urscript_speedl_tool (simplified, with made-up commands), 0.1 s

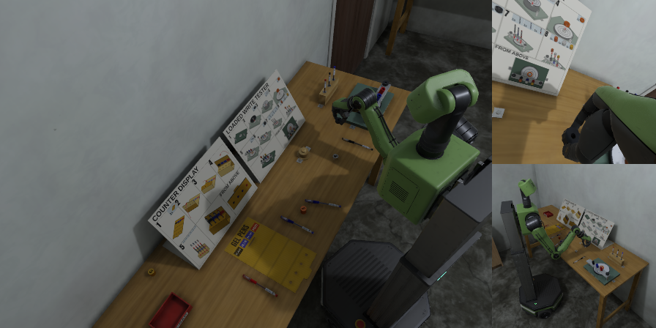R 273 1166 1069, 0 100 0, -49 -1 87, 11, tips 15 29 124, 15 66 125, 7 45 63, -10 42 56. Base. Camera 1294, -9 80 59, 99 11 0

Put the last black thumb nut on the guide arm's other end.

speedl(in_tool([0.000, 0.000, 0.000, 0.00, 0.00, 0.00]), a=5)
rq_move(255)
set_thumb([0.000, 0.000, 0.000])
set_index([0.000, 0.000, 0.000])
set_middle([0.000, 0.000, 0.000])
set_ring([0.000, 0.000, 0.000])
set_base([0.000, 0.000, -0.41])
